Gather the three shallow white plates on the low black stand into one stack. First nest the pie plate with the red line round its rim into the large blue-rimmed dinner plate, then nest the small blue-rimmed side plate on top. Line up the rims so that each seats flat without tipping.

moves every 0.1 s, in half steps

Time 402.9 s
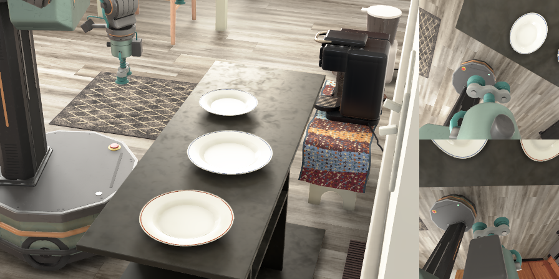C530 R443675633499600501495501400040e415566682 L474663746501600499494499400040e448585810

hold
R507508486500508500500
R520520464500520498500
R533534441499528496500
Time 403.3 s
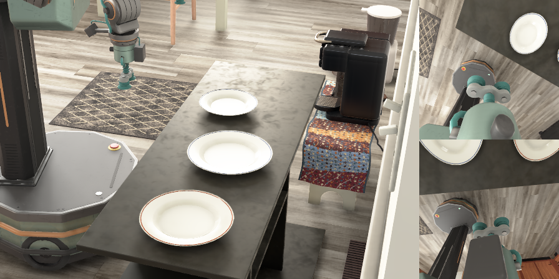C530 R446678628500600501485501401040e416568678 L474663746501600499494499400040e448585810

R543546424497528497500
R548552417497528497500 L500500500
R548552417497530497500
R548552417497530495500
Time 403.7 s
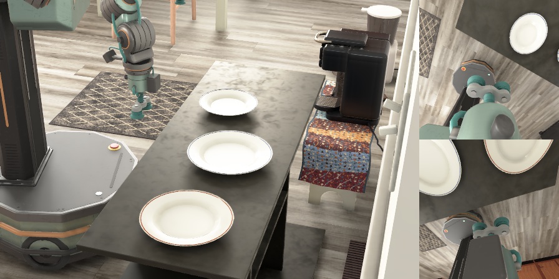C530 R456689610502600499464500407040e422581663 L474663746501600499494499400040e448585810

R548554417497530495500
R546556417497530497500
R546558417497528497500
R549562420497528495500
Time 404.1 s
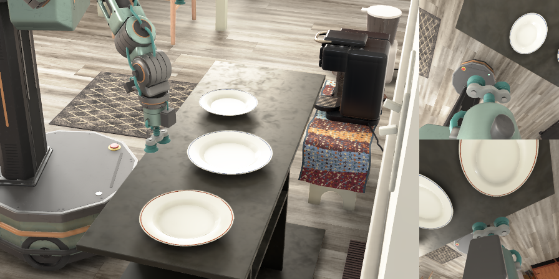C530 R465700594503600497447499415040e426599649 L474663746501600499494499400040e448585810

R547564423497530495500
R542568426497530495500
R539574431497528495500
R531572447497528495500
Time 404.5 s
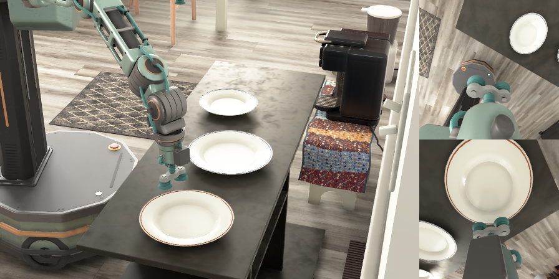C530 R475716576505600494427500431040e429626640 L474663746501600499494499400040e448585810

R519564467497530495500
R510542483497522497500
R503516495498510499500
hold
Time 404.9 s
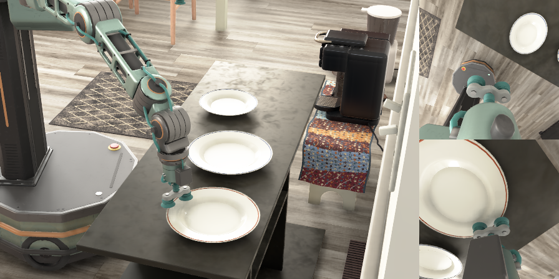C530 R476724573505600492419500441040e429641638 L474663746501600499494499400040e448585810

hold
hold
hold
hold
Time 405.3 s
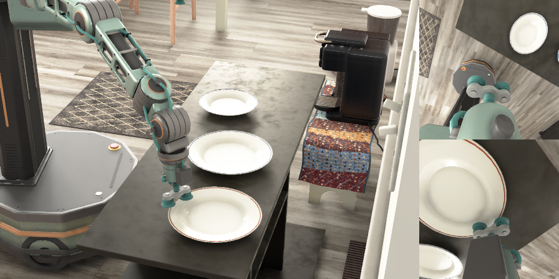C530 R476724573506600492419500441040e429640638 L474663746501600499494500400040e448585810

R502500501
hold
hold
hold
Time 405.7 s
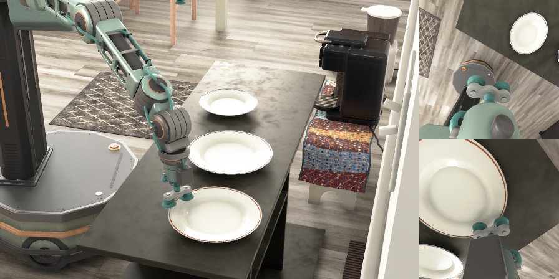C530 R477724573506600492419500441040e430641638 L474663746501600499494500400040e448585810

R517498504497498497500
R534498506492496494500
R547500509492494494500
R554502510492494494500
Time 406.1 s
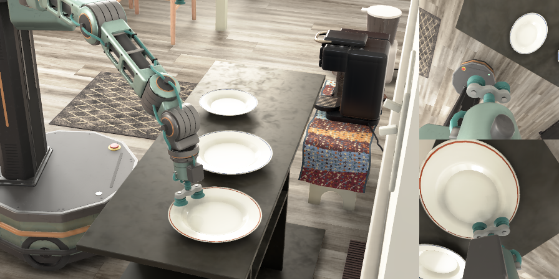C530 R483724574509599488421500439040e432642640 L474663746501600499494499400040e448585810

R549510509492496494500
R541518507490496492500
R524526505490494492500
R509530502492494494500
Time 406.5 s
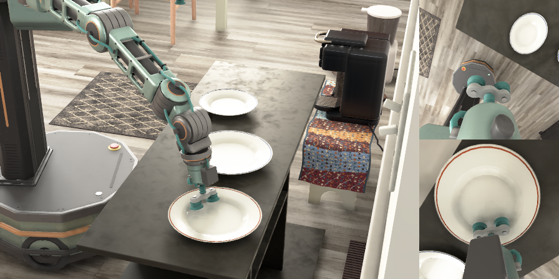C530 R492728576515597482423500436040e435648643 L474663746501600499494499400040e448585810

R500526500
R496518501
R487510513505500505500
R476504528513500509500
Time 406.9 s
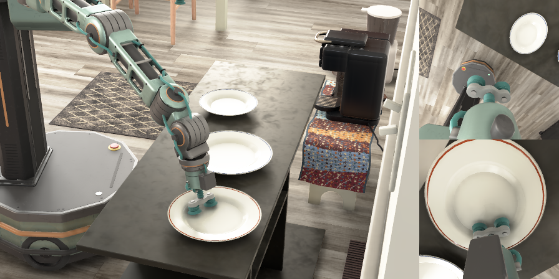C530 R490732578514598484424500435040e435649643 L474663746501600500494500400040e448585810

R468504538518500514500
R463504542521500518500
R464504539518500516500
R469504534516500515500
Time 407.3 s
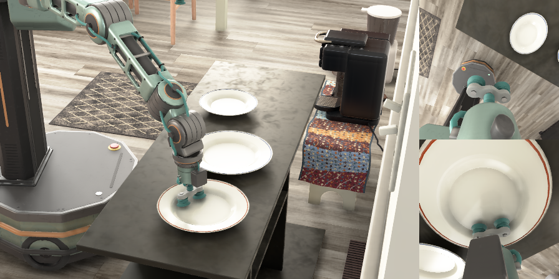C530 R484732585504600496424500435040e435643643 L474663746501600499494500400040e448585810

R484496518
R500490500503500503500
R506498490
R508510490
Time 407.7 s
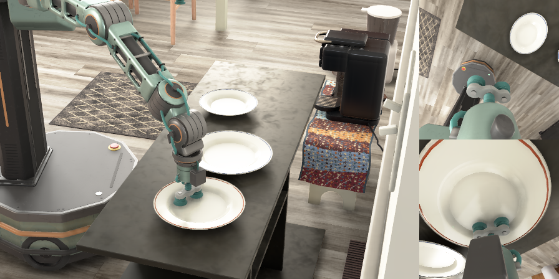C530 R482732586500600500424500435040e435644643 L474663746501600499494499400040e448585810

hold
R501502498
hold
hold
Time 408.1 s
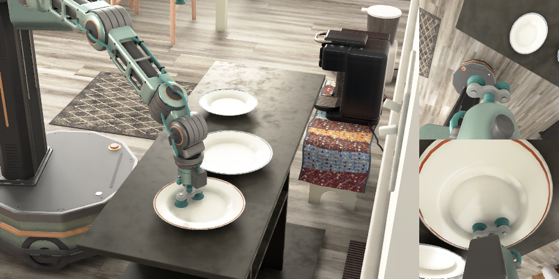C530 R483733586500600500424500435040e435647642 L474663746501600499494499400040e448585810

hold
hold
hold
hold
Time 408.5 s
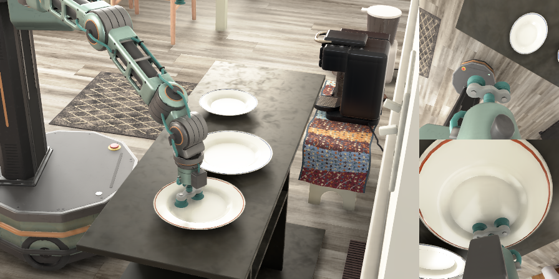C530 R483733586500600500424500435040e435647642 L474663746501600499494499400040e448585810

hold
R498500499500500500460
hold
R500500500
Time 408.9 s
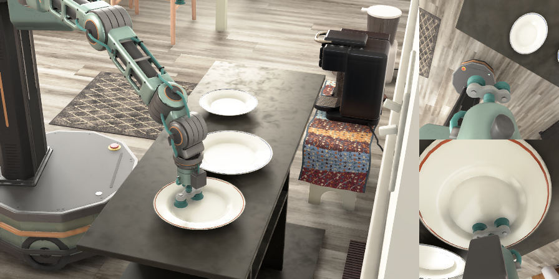C530 R483733585500600500424500435000e435647642 L474663746501600499494500400040e448585810

hold
hold
hold
hold
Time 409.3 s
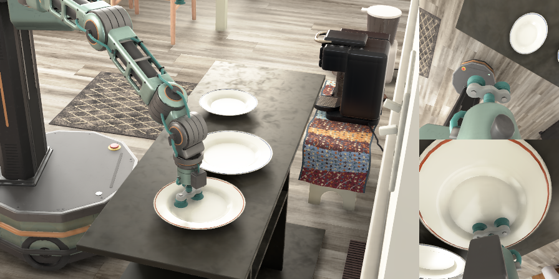C530 R483733586500600500424500435000e435647642 L474663746501600499494499400040e448585810

hold
R500500500
hold
R500488500
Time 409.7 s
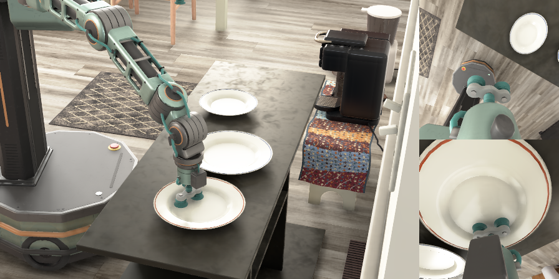C530 R483733586500600500424500435000e435647642 L474663746501600499494499400040e448585810

R500472502
R504450509
R508428523
R515426546
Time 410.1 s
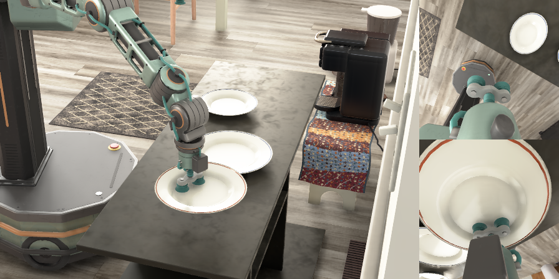C530 R484721589500600500424500435000e435635643 L474663746501600500494500400040e448585810

R525442568
R528462584
R532478591
R533488593
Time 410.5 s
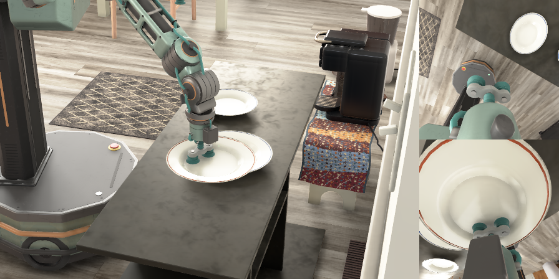C530 R490715608500600500424500435000e439618651 L474663746501600500494500400040e448585810

R531496593
R531500593
R533506593
R532512591
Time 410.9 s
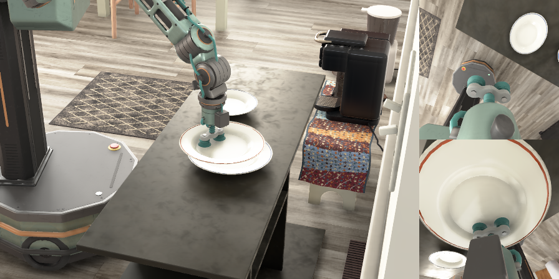C530 R496715625500600500424500435000e444612660 L474663746501600500494500400040e448585810

R529518588
R524524573
R516530550
R508524527
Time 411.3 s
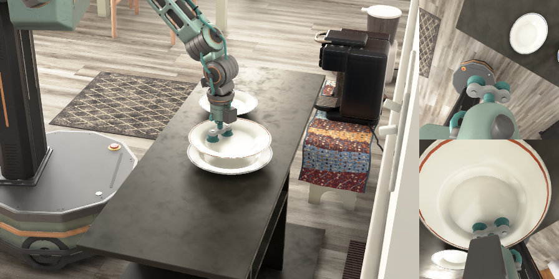C530 R502722642499600500424499435000e449613667 L474663746501600499494499400040e448585810

R504510509
hold
hold
hold
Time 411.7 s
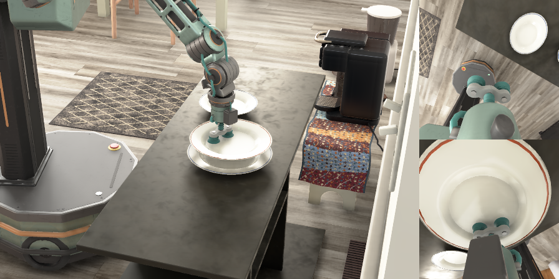C530 R502722642500600500424500435000e450614667 L474663746501600499494499400040e448585810

hold
R498514500
R497530503
R499534502500500498500
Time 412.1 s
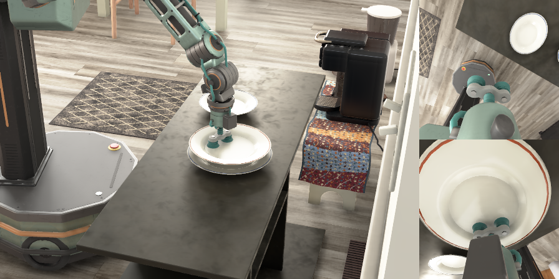C530 R502726642499600500424500435000e451617667 L474663746501600499494499400040e448585810

R500530502
R500522500
R500514500
R500506500
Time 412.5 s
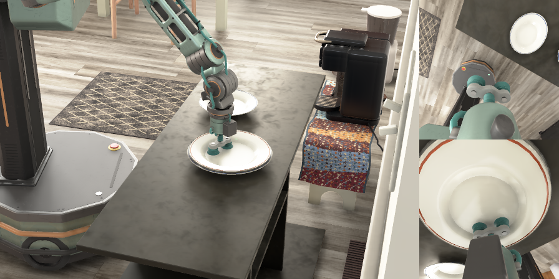C530 R502731642500600500424500435000e452621667 L474663746501600499494499400040e448585810

hold
hold
R500504500500500500530 L500500502
R500502500 L502500508
